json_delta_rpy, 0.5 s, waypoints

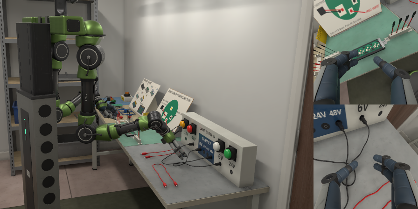R 441 -510 79, 30 -63 -72, -71 -65 27, 36, tips 0 -27 146, 12 26 147, -12 25 146. L 461 179 130, 69 -32 -65, -63 -70 -32, 35, tips 0 27 146, 12 -26 146, -12 -26 146. Base. Camera -643 -1603 692, 62 75 -22, 78 -63 3

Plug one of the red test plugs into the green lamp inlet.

{"right": {"position": {"x": -100.4, "y": -60.2, "z": -10.0}, "rotation": {"roll": -5.3, "pitch": 0.0, "yaw": -38.3}, "thumb": {"thumb_x": 0.0, "thumb_y": 0.4, "thumb_z": -0.1}, "index": {"index_x": 0.0, "index_y": 0.1, "index_z": 0.0}, "middle": {"middle_x": 0.0, "middle_y": 0.1, "middle_z": -0.1}}, "left": {"position": {"x": -0.4, "y": -0.4, "z": 0.3}, "thumb": {"thumb_x": 0.0, "thumb_y": -0.4, "thumb_z": -0.4}, "index": {"index_x": 0.0, "index_y": -0.3, "index_z": 0.1}, "middle": {"middle_x": 0.0, "middle_y": -0.3, "middle_z": 0.1}}, "base": {"forward": 0.2, "left": 0.2, "turn_left": 0.0}}
